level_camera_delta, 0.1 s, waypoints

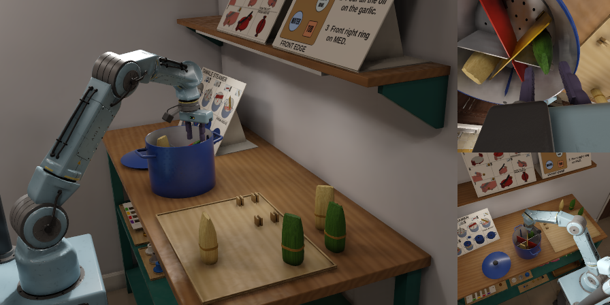R -150 524 1567, 0 100 1, 87 1 -49, 37. Camera 706, -2 35 94, 100 5 0

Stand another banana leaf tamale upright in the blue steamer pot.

R570480380499542500501
